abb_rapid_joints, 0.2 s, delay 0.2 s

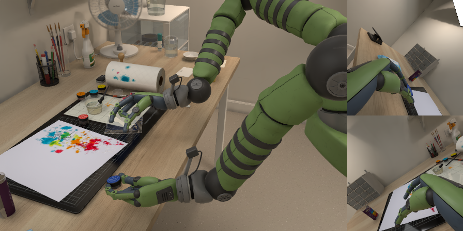R joints 88 57 52 127 -18 -55 17, 593 -510 126, 86 30 -40, 35 -94 4, 33, tips 16 7 146, 15 74 144, 6 35 80. L joints -42 87 -6 84 24 -65 63, 664 -315 85, 50 -84 -21, -86 -50 -5, 19, tips 17 -18 147, 15 -67 144, 6 -36 67. Torso joints 475. Camera 821 330 646, -37 -78 -50, -90 43 1
T_ROB_R: MoveAbsJ [88.1,57.2,52.0,126.7,-18.1,-54.5,17.3], vmax, fine, tool0;
T_ROB_R: g_MoveTo 32.5;
T_ROB_R: Set_thumb [15.5,6.7,145.8];
T_ROB_R: Set_index [14.9,73.9,144.0];
T_ROB_R: Set_middle [6.1,34.5,79.8];
T_ROB_L: MoveAbsJ [-42.0,87.2,-6.0,84.0,23.5,-65.0,63.1], vmax, fine, tool0;
T_ROB_L: g_MoveTo 18.6;
T_ROB_L: Set_thumb [16.6,-18.0,146.6];
T_ROB_L: Set_index [15.3,-67.2,144.1];
T_ROB_L: Set_middle [6.2,-36.0,67.3];
Set_torso [475.4];

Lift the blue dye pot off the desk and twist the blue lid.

T_ROB_R: MoveAbsJ [78.2,43.1,43.1,113.6,1.7,-36.9,7.0], vmax, fine, tool0;
T_ROB_R: g_MoveTo 30.9;
T_ROB_R: Set_thumb [14.5,6.8,146.3];
T_ROB_R: Set_index [14.9,74.0,144.0];
T_ROB_R: Set_middle [7.1,33.7,80.3];
T_ROB_L: MoveAbsJ [-41.3,90.3,-5.9,82.7,25.3,-63.4,60.9], vmax, fine, tool0;
T_ROB_L: g_MoveTo 3.8;
T_ROB_L: Set_thumb [15.5,-22.6,146.7];
T_ROB_L: Set_index [15.7,-61.5,142.8];
T_ROB_L: Set_middle [6.4,-35.4,68.2];
